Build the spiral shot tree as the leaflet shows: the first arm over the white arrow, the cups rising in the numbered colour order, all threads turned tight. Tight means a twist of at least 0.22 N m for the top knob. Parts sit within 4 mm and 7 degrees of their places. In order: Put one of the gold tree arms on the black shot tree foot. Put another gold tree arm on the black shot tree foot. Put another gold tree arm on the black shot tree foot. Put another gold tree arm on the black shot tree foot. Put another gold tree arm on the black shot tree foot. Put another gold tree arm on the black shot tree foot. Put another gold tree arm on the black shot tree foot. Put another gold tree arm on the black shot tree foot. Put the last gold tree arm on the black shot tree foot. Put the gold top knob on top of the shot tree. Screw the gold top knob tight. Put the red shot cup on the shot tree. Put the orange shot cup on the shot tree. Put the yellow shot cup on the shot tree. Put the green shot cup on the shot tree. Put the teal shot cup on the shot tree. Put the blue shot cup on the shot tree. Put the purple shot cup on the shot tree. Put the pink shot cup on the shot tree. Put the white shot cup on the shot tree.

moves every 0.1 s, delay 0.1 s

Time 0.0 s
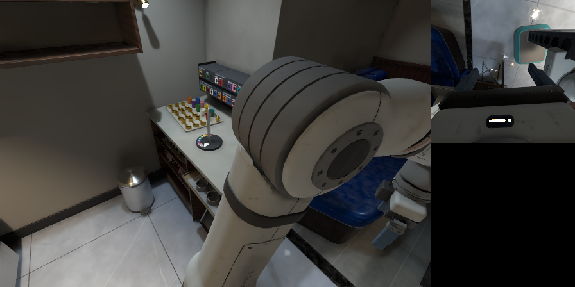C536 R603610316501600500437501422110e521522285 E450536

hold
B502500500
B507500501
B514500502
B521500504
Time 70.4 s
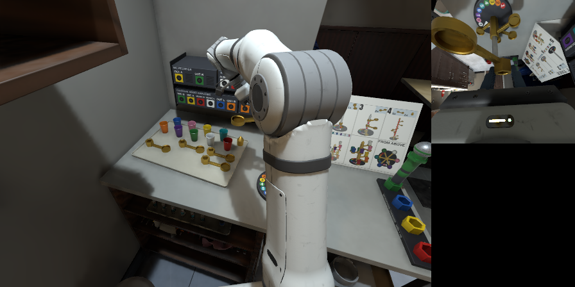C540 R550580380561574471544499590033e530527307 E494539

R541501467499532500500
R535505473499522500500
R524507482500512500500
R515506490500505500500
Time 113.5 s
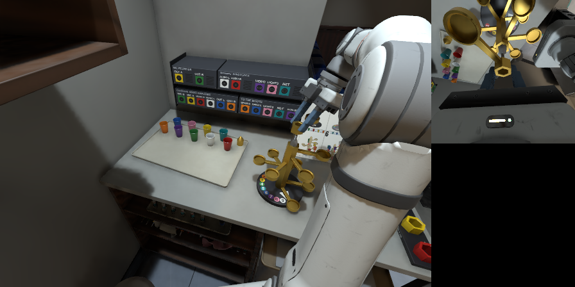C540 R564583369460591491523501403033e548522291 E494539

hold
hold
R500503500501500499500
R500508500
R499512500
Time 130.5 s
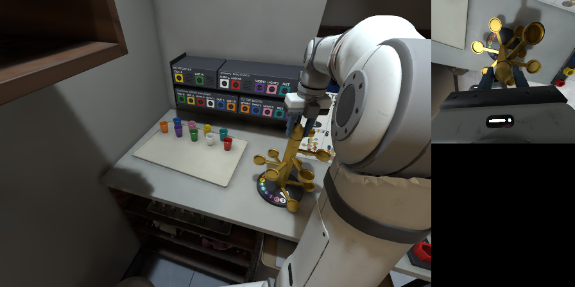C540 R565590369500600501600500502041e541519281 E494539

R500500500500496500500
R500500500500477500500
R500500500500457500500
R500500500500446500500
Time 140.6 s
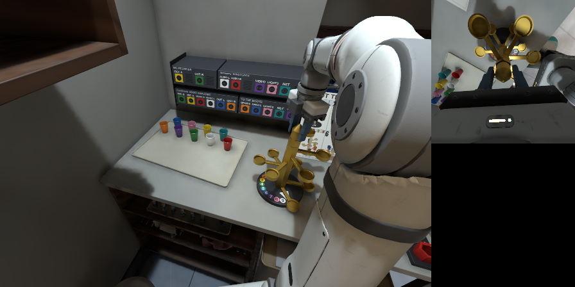C540 R565590369500600501549500413040e541519281 E494539

R500500500500447500500
R500500500500466500500
hold
R500500500500498500500
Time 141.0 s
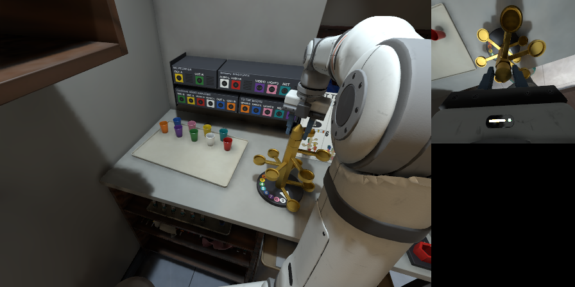C540 R565590369500600501585500447040e541519281 E494539

R500500500500500500460
hold
hold
hold
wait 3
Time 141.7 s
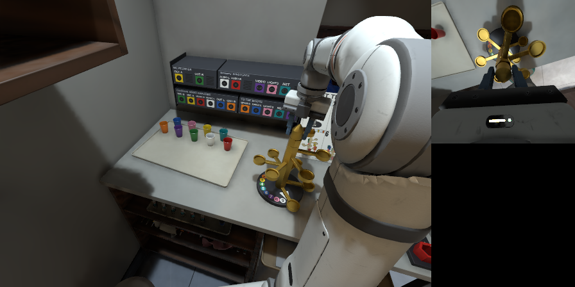C540 R565590369500600501585500447033e541519281 E494539

hold
R500500500500504500500
R500500500500523500500
R500500500500543500500
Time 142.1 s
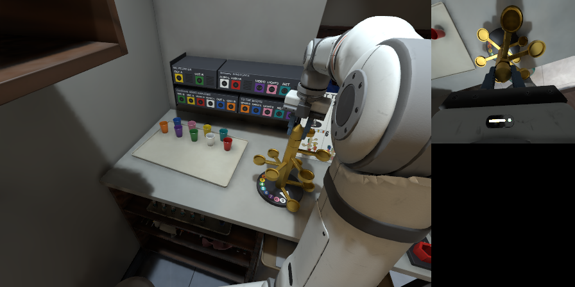C540 R565590369501600501582500443032e541519281 E494539

R500500500500554500500
R500500500500556500500
R500500500500557500500
R500500500500557500500
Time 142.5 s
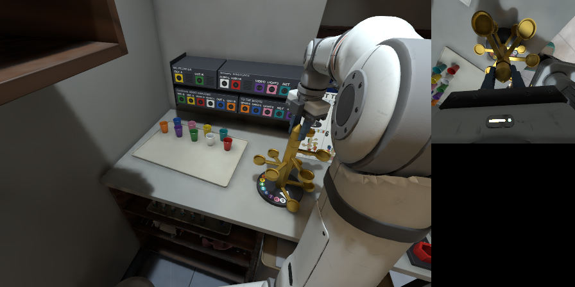C540 R565590369500600501520500402032e541519281 E494539

R500500500500557500500
R500500500500557500500
R500500500500557500500
R500500500500557500500
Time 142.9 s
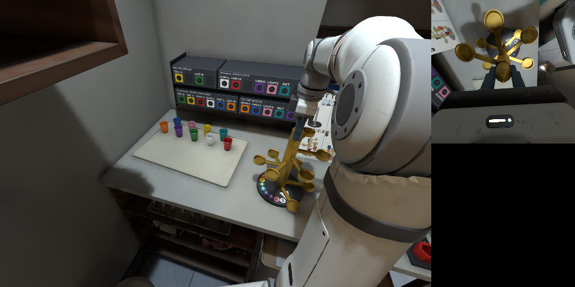C540 R565590369500600500442501418032e541519281 E494539

R500500500500557500500
R500500500500557500500
R500500501500556500500
R500500501500556500500
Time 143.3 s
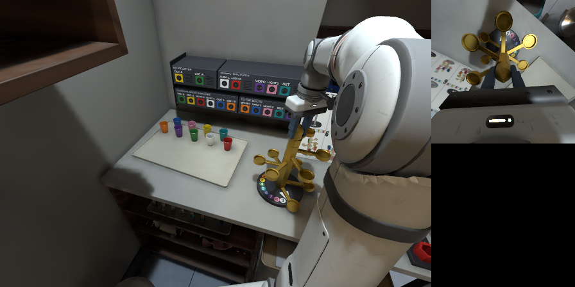C540 R565590369500600501401500486032e541519281 E494539

R500500501500557500500
R500500501500557500500
R500500500500557500500
R500500500500557500500
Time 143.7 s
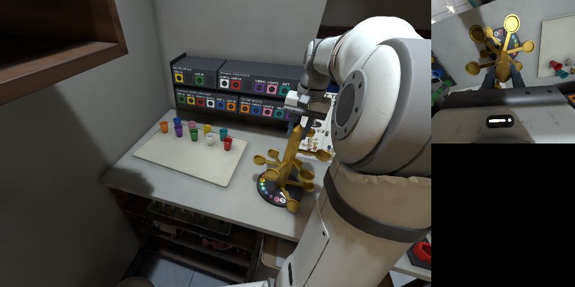C540 R565590369500600501422500562032e541519281 E494539

R500500500500557500500
R500500500500557500500
R500500500500557500500
R500500500500557500500
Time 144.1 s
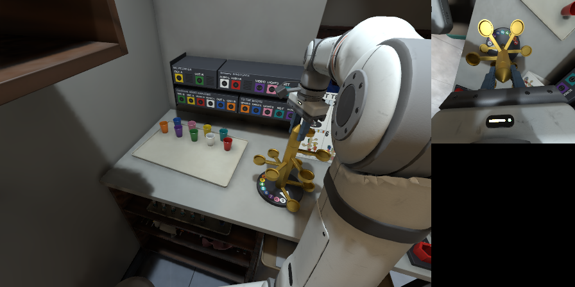C540 R565591369500600501492499600032e541519281 E494539

R500500500500557500500
R500500500499556500500
R500500500499556500500
R500500500500557500500
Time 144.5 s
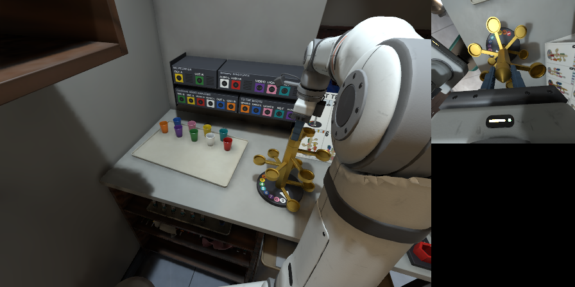C540 R565591369500600501566499575032e541519281 E494539

R500500500500557500500
R500500500500553500500
R500500500500534500500
R500500500500514500500
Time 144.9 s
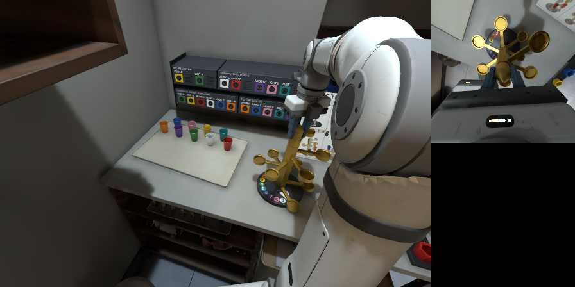C540 R565591369500600501600499508032e541519281 E494539

hold
hold
R500500500500500500510
R500500500500500500508
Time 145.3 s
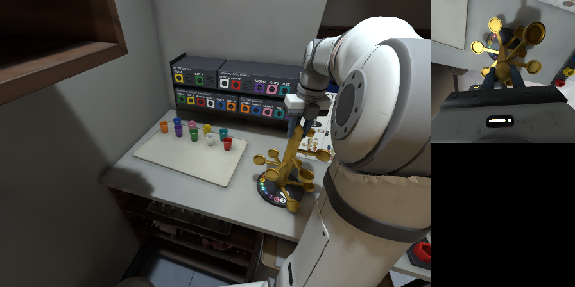C540 R565591369500600501600500502032e541519281 E494539

hold
hold
R500500500500496500500
R500500500500477500500
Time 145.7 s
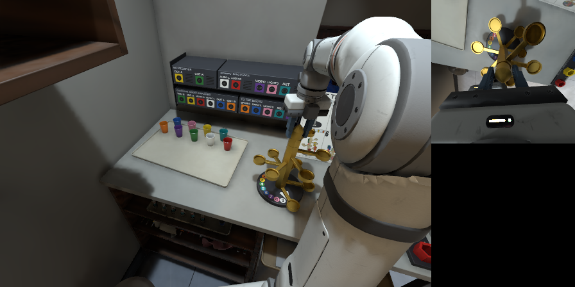C540 R565591369501600501600499504040e541519281 E494539

R500500500500457500500
R500499500500446500500
R500499500500443500500
R500500500500443500500
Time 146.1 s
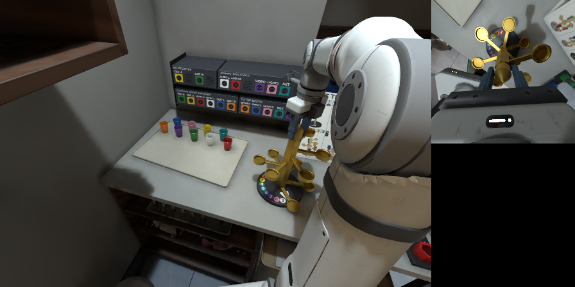C540 R565591369501600501580499559040e541519281 E494539

R500500500500443500500
R500500500500443500500
R500500499499443500500
R500500499499444500500
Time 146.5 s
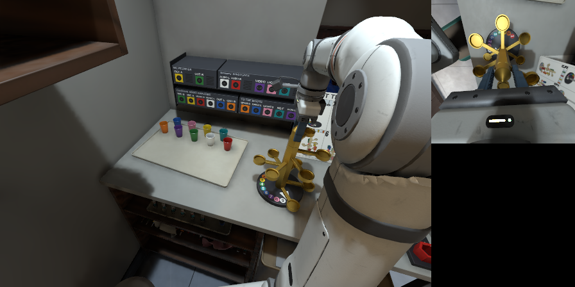C540 R565591369501600501501499600040e541519281 E494539

R500500500500444500500
R500499500500443501500
R500499500500443500500
R500500500500443500500
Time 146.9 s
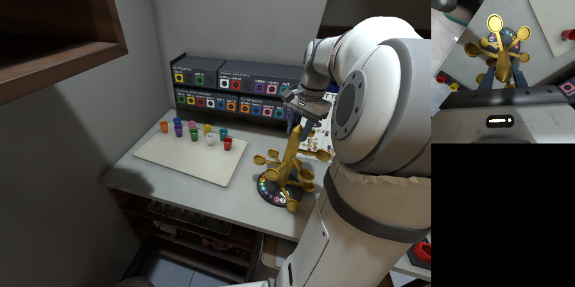C540 R565590369500600500436500577040e541519281 E494539

R500500500500443500500
R500500500500443500500
R500500500500444500500
R500500500500444500500
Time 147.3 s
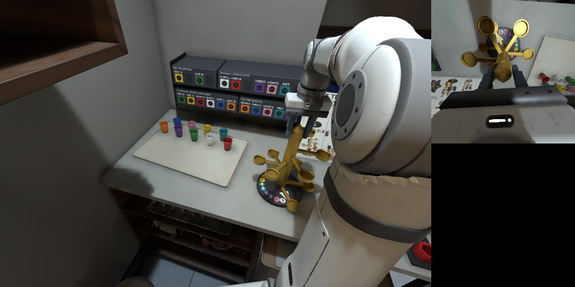C540 R565591369500600501400500496040e541519281 E494539

R500500500500443500500
R500500500500443500500
R500500500500443500500
R500500500500443500500
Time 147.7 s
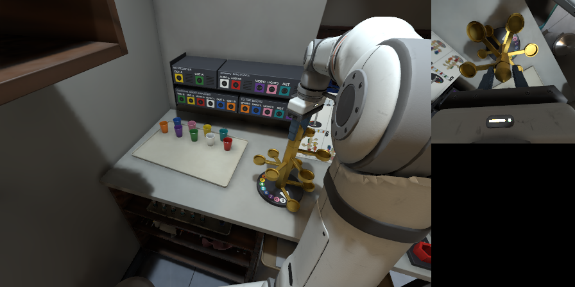C540 R565591369500600501435501424040e541519281 E494539

R500500500500443500500
R500499500500444500500
R500499500500444500500
R500500500500443500500
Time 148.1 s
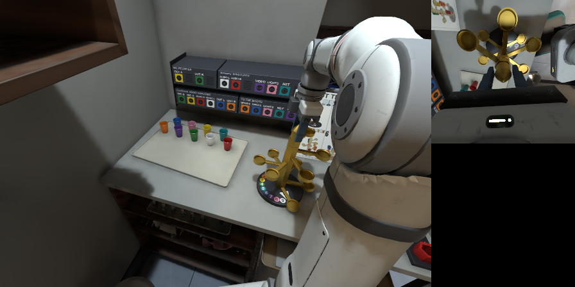C540 R565590369500600500510500400040e541519281 E494539

R500500500500443500500
R500500500500443500500
R500500500500447500500
R500500500500466500500
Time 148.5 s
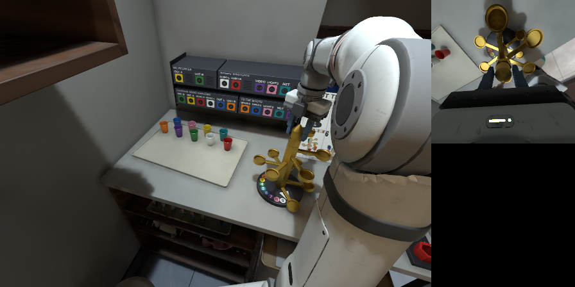C540 R565591369500600500578500438040e541519281 E494539

R500500500500487500500
hold
R500500500500500500460
hold
